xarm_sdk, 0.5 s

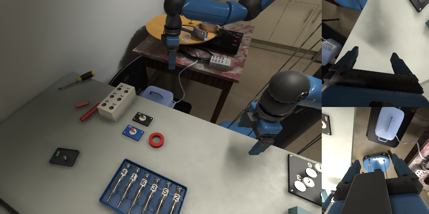R 643 -80 177, 0 0 -100, 0 -100 0, 94. L 409 304 132, 0 0 -100, 0 100 0, 94. Base. Camera 706 578 606, -2 -65 -76, -100 2 0
right.set_servo_cartesian([643.1, -79.7, 176.5, 180.0, 0.0, 0.0])
right.set_gripper_position(850)
left.set_servo_cartesian([409.2, 304.4, 131.7, 180.0, 0.0, 180.0])
left.set_gripper_position(850)
base.move(0.0, 0.0, 0.0)

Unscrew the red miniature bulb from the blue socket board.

right.set_servo_cartesian([643.4, -79.7, 176.2, 180.0, 0.0, 0.0])
left.set_servo_cartesian([409.5, 304.4, 131.3, 180.0, 0.0, 180.0])
base.move(14.0, 10.6, -1.6)
